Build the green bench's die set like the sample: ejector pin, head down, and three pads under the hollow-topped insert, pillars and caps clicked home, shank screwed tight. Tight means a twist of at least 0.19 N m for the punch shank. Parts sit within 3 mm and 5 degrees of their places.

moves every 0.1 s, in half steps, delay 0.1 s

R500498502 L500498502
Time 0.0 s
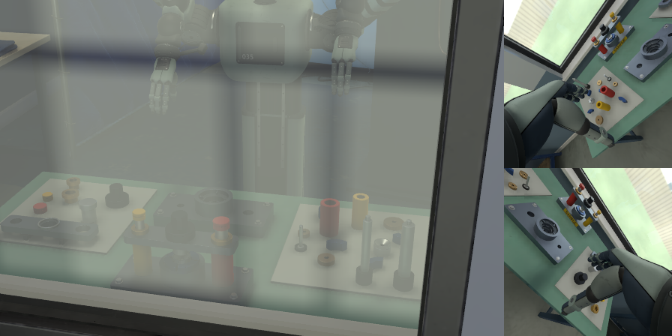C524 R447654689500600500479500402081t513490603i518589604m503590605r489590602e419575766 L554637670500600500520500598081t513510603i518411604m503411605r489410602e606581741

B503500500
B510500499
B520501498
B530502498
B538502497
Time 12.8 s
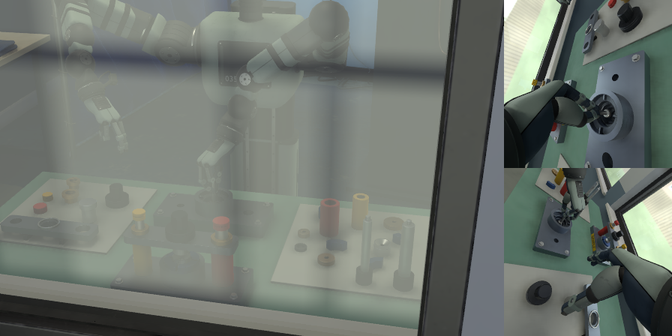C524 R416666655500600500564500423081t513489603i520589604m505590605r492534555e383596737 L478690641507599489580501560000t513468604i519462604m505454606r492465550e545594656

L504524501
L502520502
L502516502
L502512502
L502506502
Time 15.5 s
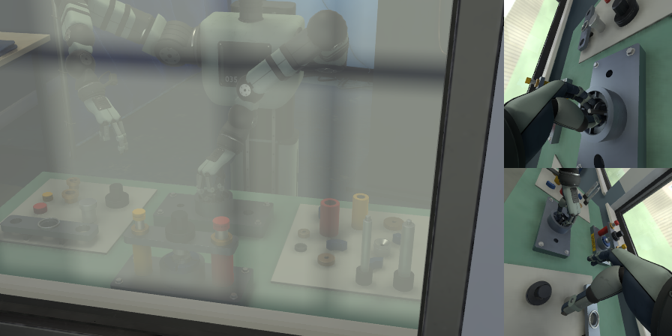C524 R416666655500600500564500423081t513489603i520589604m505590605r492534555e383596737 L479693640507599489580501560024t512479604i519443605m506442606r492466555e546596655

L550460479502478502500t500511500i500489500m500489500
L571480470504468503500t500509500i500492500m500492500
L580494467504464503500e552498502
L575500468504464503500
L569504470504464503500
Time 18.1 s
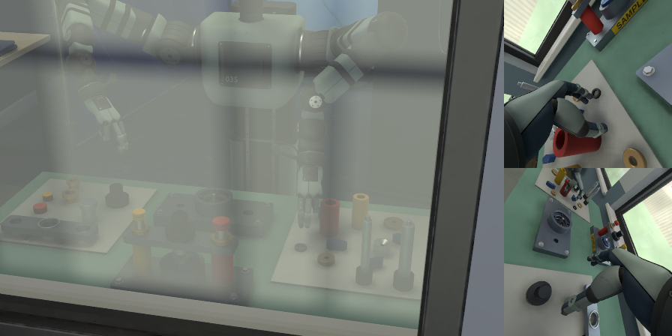C524 R416666655500600500564500423081t513489603i520589604m505590605r492534555e383596737 L531696619500600500508500600051t512493604i520429605m506429606r492466555e580599659

R502498502 L511482564500516500500
L512504572500518500500
L509520562500514500500
L506526545500510500500
L502524525
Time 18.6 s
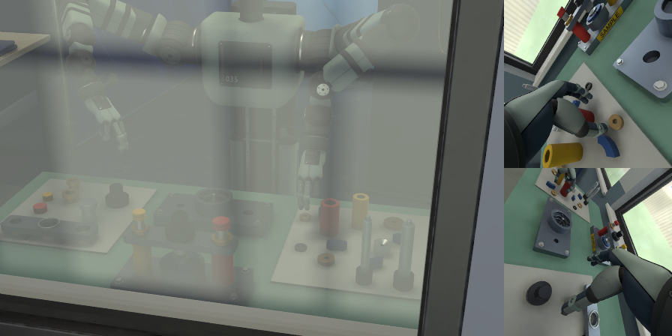C524 R416666655500600500564500423081t513489603i520589604m505590605r492534555e383596737 L533696635500600499522500598051t512493604i520429605m506429606r492466555e587599662

L502520512
L501514504
L502506502
hold
hold
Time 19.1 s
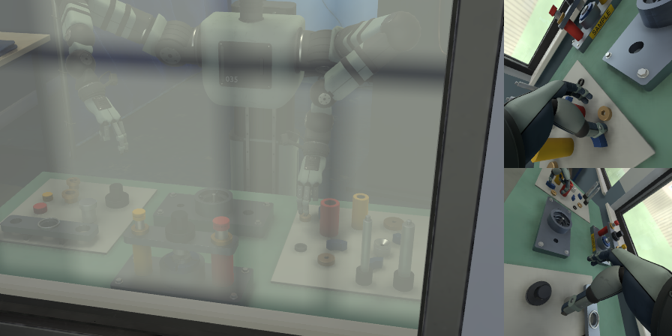C524 R416666655500600500564500423081t513489603i520589604m505590605r492534555e383596737 L533700637500600500523500597051t512493604i520429605m506429606r492466555e587602661

L500500502
hold
Lt500497500i500502500m500502500
L500508502t500494500i500505500m500505500e503514494
L500520502m500505500
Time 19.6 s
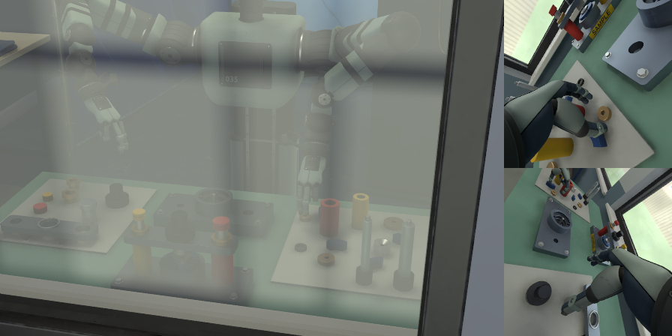C524 R416666655500600500564500423081t513489603i520589604m505590605r492534555e383596737 L533700637500600500523500597046t512490605i520431605m506431606r492466555e587603661

L500524502t500495500i500505500m500505500
L500522502t500496500i500505500m500506500
L500518500t500496500i500505500m500506500
L502514502t500496500i500505500m500506500
L502510502t500496500i500505500m500506500
